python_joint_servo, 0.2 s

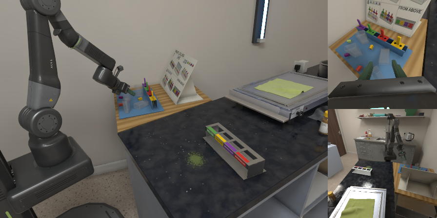R joints -13 26 107 93 4 87, 533 129 934, 70 23 -68, 27 -96 -5, 54. Torso joints 427. Base. Camera 4 -862 1366, 55 70 -45, 76 -64 -8
arm.servo_j([-0.231, 0.449, 1.873, 1.626, 0.063, 1.527])
arm.gripper.move(0.054)
torso.move(0.427)
base.move(0.000, 0.000, 0.000)

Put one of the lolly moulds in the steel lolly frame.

arm.servo_j([-0.224, 0.441, 1.869, 1.310, 0.196, 1.741])
